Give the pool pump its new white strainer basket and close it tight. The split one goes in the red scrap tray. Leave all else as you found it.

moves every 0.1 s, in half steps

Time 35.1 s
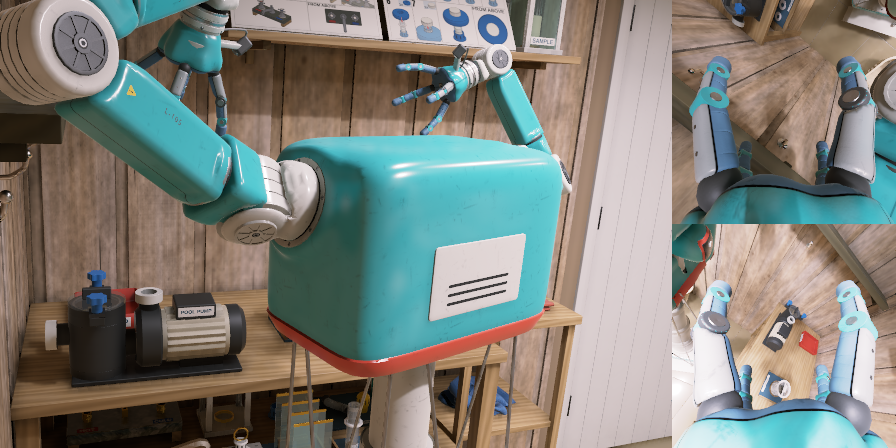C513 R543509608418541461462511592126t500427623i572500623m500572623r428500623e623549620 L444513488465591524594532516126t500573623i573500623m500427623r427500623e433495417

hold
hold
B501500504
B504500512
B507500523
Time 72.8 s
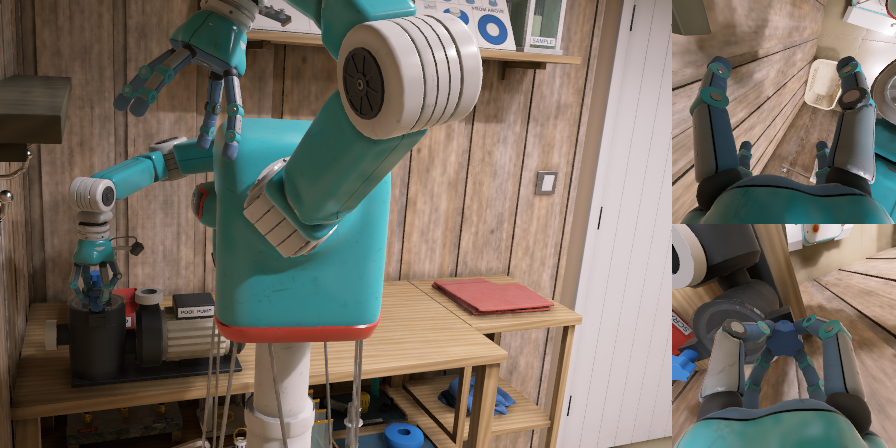C513 R383618579501600500429501430029t500479622i522500622m500521621r479500622e408554646 L456513438463591480527532591126t500573623i573500623m500427623r427500623e515495396

R500492500499390502500
R500492500500392500500e492476499
R500492500500390500500e492476499
R500490500500390500500
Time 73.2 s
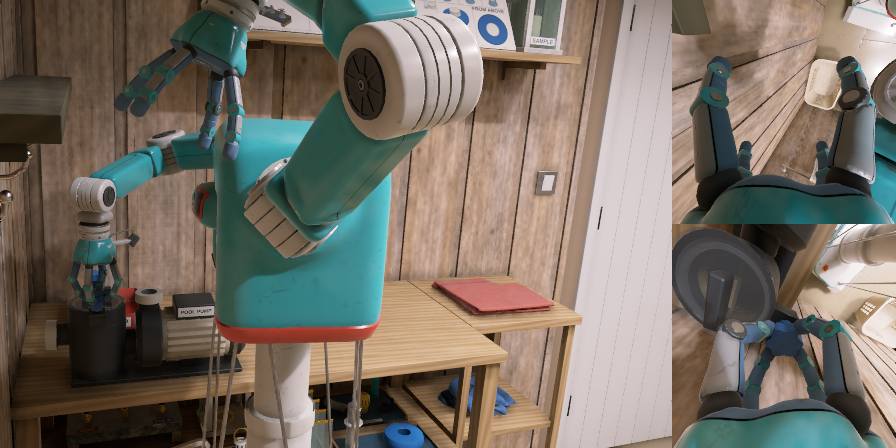C513 R383618579500600500502500400029t500479622i522500622m500521621r479500622e406550646 L457513437463591480527532591126t500573623i573500623m500427623r427500623e515495396

R499490502498392499500
R499490502498390499500
R499490502500390500500
R499490502499392502500
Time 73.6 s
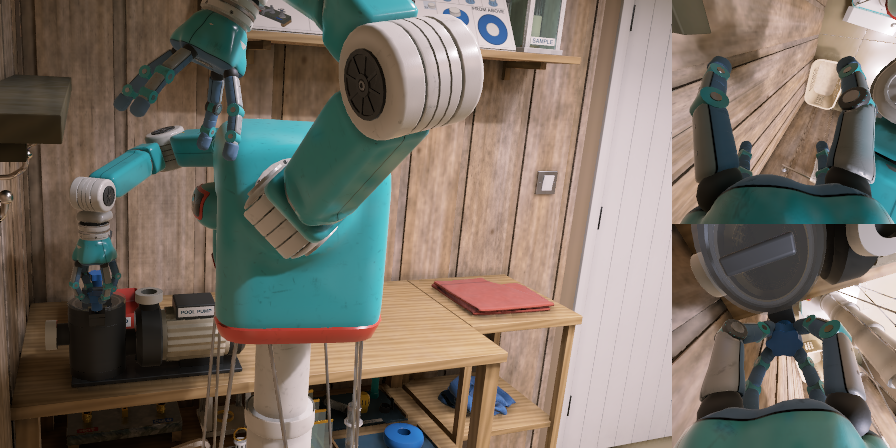C513 R383618579500600500581500441029t500479622i522500622m500521622r479500622e406548646 L457513437463591480527532591126t500573623i573500623m500427623r427500623e515495396

R499490502499392502500
R497490501500390500500
R499494502500398500500
R499498502500436500500
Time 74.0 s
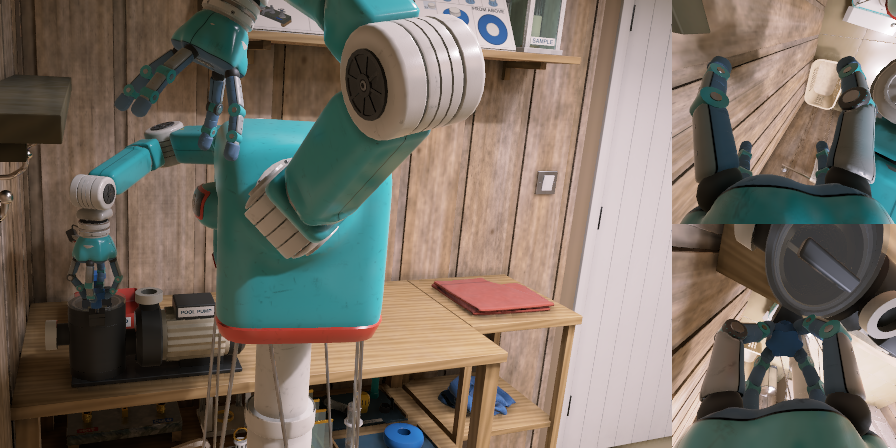C513 R383617579500600500599500516029t500479622i522500622m500521622r479500622e405546646 L457513437463591480527532591126t500573623i573500623m500427623r427500623e515495396

R499498502500476500500
hold
R499500502
R499496502
